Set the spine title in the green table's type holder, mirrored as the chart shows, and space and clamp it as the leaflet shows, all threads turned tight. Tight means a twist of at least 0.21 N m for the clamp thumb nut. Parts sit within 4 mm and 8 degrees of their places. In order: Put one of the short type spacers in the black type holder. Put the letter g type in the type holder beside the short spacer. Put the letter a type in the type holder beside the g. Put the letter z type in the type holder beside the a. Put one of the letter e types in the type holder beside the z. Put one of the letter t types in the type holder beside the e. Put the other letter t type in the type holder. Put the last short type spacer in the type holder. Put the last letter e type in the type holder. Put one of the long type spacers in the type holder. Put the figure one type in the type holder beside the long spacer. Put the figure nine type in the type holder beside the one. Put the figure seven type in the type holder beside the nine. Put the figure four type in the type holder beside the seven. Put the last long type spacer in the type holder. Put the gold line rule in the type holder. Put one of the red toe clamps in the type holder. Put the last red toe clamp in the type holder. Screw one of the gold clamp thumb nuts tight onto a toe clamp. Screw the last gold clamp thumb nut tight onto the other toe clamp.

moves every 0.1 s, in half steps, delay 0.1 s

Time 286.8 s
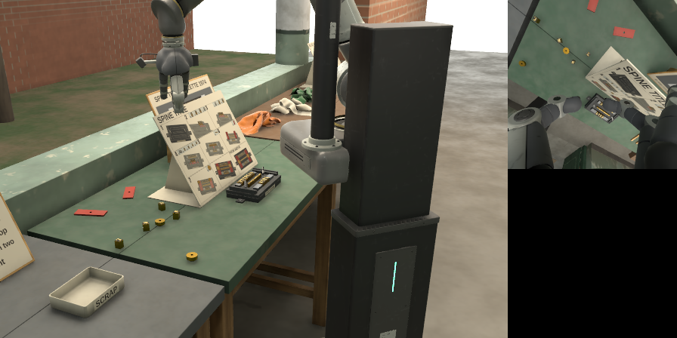C520 R446591612501600502469498595033t500471657i530625657m500527660r470624657e530476579

R386534477497400501500
R390554483499400502500
R400568483499398502500
R411580484498398504500
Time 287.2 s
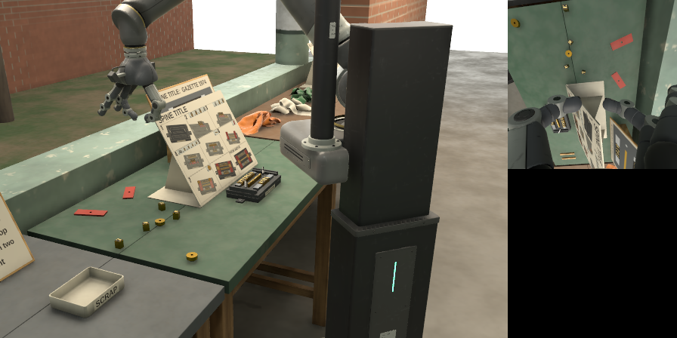C520 R421599607501600502411500545033t500470657i530625657m500527660r470624657e511487582

R421592486498398504500
R432602486498398504500
R437606484498400504500
R439610485498400504500
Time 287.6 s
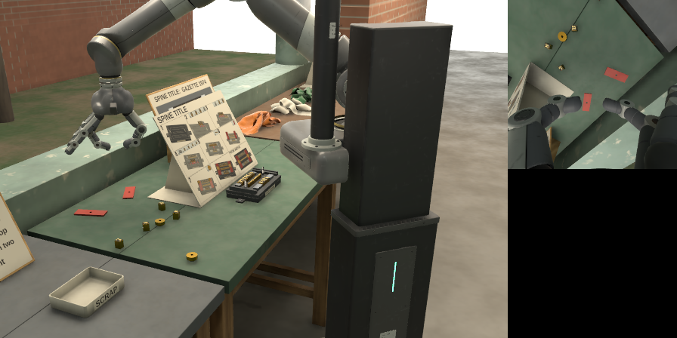C520 R405620603500600500405500468034t500470658i530625657m500527660r470624657e494504590

R441610485498400504500
R443608486498402504500
R449598487500412504500
R457584488501426503500
